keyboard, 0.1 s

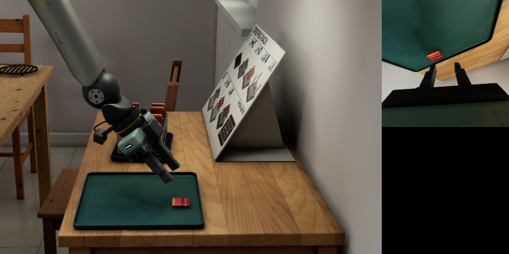R -35 492 1186, 63 77 -2, 26 -19 95, 41. Base. Camera 564, 1 31 95, 100 -2 0

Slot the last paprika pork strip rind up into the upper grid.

> d2 f6 s6 k2 q2 l2
